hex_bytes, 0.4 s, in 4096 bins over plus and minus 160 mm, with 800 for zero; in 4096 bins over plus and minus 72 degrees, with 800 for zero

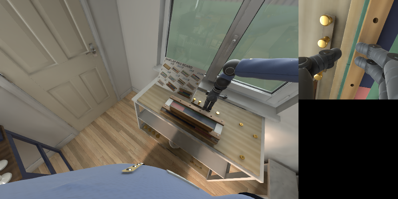R 466 671 493, -1 100 -1, -45 -2 -89, 25, tips 0 -24 176, 15 23 178, -15 24 177. Base. Camera 1515, 0 76 65, 100 0 0

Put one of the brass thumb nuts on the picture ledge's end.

CCC640873816805663CC4800800800800800800800800800800801802
